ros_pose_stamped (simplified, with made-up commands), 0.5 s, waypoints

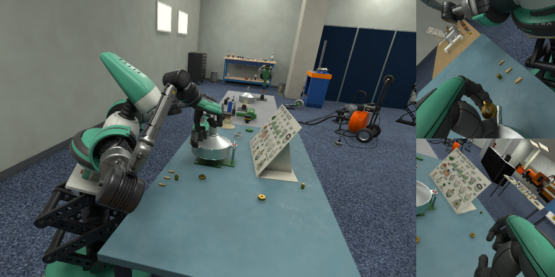R 421 -307 316, 14 13 -98, 97 19 16, 15, tips 17 26 106, 17 68 107, 7 43 74, -10 40 66, -21 39 59. L 445 7 129, 0 -1 -100, 47 88 -1, 20, tips 18 -27 124, 23 -64 125, 5 -59 125, -10 -43 56, -22 -42 51. Base. Camera 218 -1064 598, 24 90 -37, 97 -22 8
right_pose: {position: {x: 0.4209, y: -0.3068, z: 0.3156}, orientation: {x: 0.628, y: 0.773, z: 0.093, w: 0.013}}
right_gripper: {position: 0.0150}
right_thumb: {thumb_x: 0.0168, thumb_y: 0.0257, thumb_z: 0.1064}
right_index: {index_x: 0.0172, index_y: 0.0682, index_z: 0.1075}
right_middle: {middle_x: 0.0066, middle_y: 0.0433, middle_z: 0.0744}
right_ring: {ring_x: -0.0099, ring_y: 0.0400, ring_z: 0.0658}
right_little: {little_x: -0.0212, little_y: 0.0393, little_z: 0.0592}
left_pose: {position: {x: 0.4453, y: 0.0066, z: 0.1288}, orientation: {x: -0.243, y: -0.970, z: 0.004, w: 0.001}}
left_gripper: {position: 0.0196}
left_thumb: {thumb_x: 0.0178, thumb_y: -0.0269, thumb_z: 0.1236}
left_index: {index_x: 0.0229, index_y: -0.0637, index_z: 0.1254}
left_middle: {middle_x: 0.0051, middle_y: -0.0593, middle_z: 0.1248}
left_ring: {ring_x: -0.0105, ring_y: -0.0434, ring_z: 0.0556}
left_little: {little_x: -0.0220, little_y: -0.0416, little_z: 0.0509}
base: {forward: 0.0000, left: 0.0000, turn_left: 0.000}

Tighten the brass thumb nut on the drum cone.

right_pose: {position: {x: 0.4208, y: -0.3061, z: 0.3158}, orientation: {x: 0.628, y: 0.773, z: 0.093, w: 0.013}}
right_gripper: {position: 0.0152}
right_thumb: {thumb_x: 0.0168, thumb_y: 0.0253, thumb_z: 0.1066}
right_index: {index_x: 0.0172, index_y: 0.0684, index_z: 0.1076}
right_middle: {middle_x: 0.0066, middle_y: 0.0433, middle_z: 0.0745}
right_ring: {ring_x: -0.0101, ring_y: 0.0403, ring_z: 0.0655}
right_little: {little_x: -0.0209, little_y: 0.0392, little_z: 0.0591}
left_pose: {position: {x: 0.4462, y: 0.0081, z: 0.1291}, orientation: {x: -0.313, y: -0.950, z: 0.002, w: 0.000}}
left_gripper: {position: 0.0046}
left_thumb: {thumb_x: 0.0127, thumb_y: -0.0499, thumb_z: 0.1156}
left_index: {index_x: 0.0209, index_y: -0.0463, index_z: 0.1193}
left_middle: {middle_x: 0.0055, middle_y: -0.0483, middle_z: 0.1194}
left_ring: {ring_x: -0.0107, ring_y: -0.0430, ring_z: 0.0557}
left_little: {little_x: -0.0216, little_y: -0.0416, little_z: 0.0509}
base: {forward: 0.0001, left: 0.0000, turn_left: 0.000}
